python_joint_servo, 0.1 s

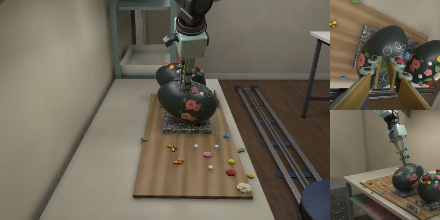R joints -24 51 66 -26 74 22, 930 234 1079, 3 -45 -89, 19 -87 45, 17. Torso joints 149. Base. Camera 965 1257 1446, 4 -90 -43, -100 -4 -1
arm.servo_j([-0.411, 0.884, 1.161, -0.462, 1.296, 0.389])
arm.gripper.move(0.017)
torso.move(0.149)
base.move(0.000, 0.000, 0.000)

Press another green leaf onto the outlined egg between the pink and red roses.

arm.servo_j([-0.411, 0.883, 1.161, -0.461, 1.296, 0.388])
arm.gripper.move(0.028)
base.move(0.000, 0.000, -0.001)
